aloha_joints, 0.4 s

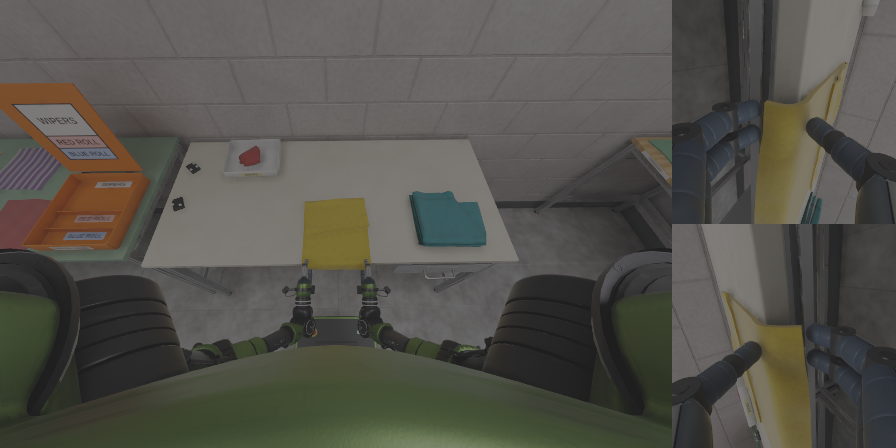R joints -54 -17 57 -128 -80 -31, 381 -127 792, 91 0 -43, -43 0 -91, 36, tips 0 -27 146, 12 26 147, -12 26 146. L joints -55 -17 57 -127 -81 -32, 382 123 794, 91 0 -42, 42 0 91, 36, tips 0 27 145, 12 -26 147, -12 -26 147. Torso joints 738. Base. Head 0 62. Camera 95 0 1725, 47 0 -88, 0 -100 0
[-0.954, -0.293, 0.995, -2.212, -1.407, -0.563, 0.29, 0.000, 0.027, 0.145, 0.012, -0.026, 0.147, -0.012, -0.026, 0.147, -0.938, -0.297, 0.991, -2.230, -1.402, -0.548, 0.29, 0.000, -0.027, 0.146, 0.012, 0.026, 0.147, -0.012, 0.026, 0.146, 0.738, 0.000, 0.000, 0.000, -0.001, 1.083]

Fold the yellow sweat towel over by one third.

[-0.916, -0.293, 1.009, -2.242, -1.380, -0.558, 0.29, 0.000, 0.027, 0.145, 0.012, -0.026, 0.147, -0.012, -0.026, 0.147, -0.897, -0.299, 1.007, -2.262, -1.373, -0.542, 0.29, 0.000, -0.027, 0.146, 0.012, 0.027, 0.147, -0.012, 0.026, 0.147, 0.738, 0.000, 0.000, 0.000, -0.002, 1.083]
